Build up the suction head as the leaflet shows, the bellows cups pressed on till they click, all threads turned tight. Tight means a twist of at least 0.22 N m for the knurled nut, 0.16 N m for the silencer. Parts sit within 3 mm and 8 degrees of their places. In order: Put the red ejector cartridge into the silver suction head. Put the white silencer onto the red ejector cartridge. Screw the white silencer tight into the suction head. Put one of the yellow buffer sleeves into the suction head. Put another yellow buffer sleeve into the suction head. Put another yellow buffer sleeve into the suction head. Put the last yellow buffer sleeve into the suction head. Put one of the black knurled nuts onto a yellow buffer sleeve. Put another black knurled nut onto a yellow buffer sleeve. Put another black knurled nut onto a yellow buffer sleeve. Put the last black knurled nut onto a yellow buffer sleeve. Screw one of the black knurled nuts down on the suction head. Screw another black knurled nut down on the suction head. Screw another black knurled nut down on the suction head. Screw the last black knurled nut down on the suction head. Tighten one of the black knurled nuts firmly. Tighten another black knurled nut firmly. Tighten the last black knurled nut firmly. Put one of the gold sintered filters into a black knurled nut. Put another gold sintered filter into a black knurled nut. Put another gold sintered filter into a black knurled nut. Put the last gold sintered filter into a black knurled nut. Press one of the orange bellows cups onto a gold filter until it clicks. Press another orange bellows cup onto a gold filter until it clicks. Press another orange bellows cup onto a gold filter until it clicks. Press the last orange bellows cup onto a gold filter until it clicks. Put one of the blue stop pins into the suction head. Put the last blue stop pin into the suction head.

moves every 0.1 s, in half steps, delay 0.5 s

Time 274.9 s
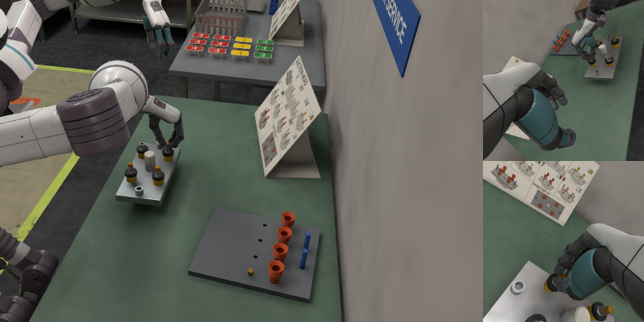C536 R453710557500600500600500496002t521546653i534569654m509568654e433624446 L438669641500600500439500579050t521477653i530407655m506406654e320648680

Rt500499500i500501500m500501500
hold
Rt500499500i500501500m500502500
R500500500i500501500m500503501
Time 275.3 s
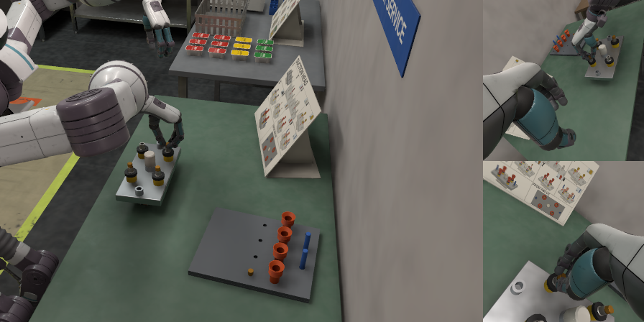C536 R453710557500600500600500496003t521546653i534569654m509568654e433624446 L438669641500600500439500579050t521477653i530407655m506406654e320648680

R500486500t500495500i500505500m500507501
R500472498t500490499i500510499m500514500
R508456486500498500500t500492500i499510500e488474480
R518452470500494500500t500496500i499505500m500506500e484472458
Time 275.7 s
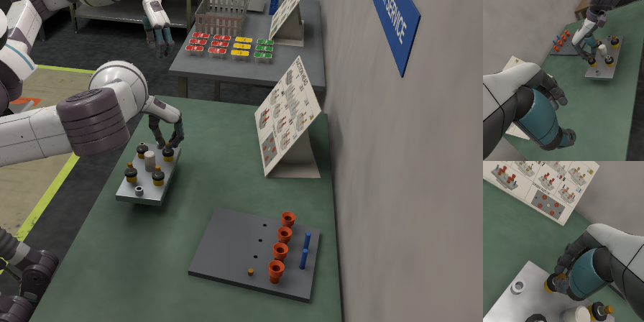C536 R453710557500600500600500496005t521544653i534571655m509568654e433624446 L438669641500600500439500579050t521477653i530407655m506406654e320648680

R534470442500486500500e484490424
R548500418500478500500i500499500m500498500e484514394
R558518402500476500500m500499500e480526380
R560522400500474502500e474530378
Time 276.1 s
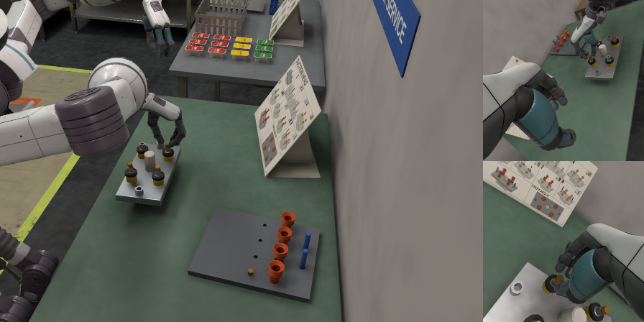C536 R453707557500600500600500496020t521538653i534578654m509578654e433623446 L438669641500600500439500579050t521477653i530407655m506406654e320648680

R560520402500474502500e470534384
R560518404500476500500e466534390
R558518404500476500500e462534396
R558520402500476500500e460532406
